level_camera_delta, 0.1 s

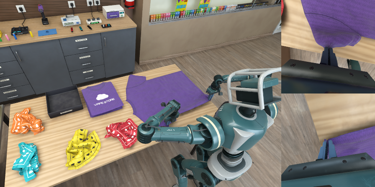R 662 1050 996, 2 100 -3, -90 1 -43, 6. L 254 1014 699, -3 100 5, 90 0 43, 3. Base. Camera 1102, 4 72 70, 100 -6 0

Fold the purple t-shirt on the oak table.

R496488509499500500501 L493475516501500500497 B500500500
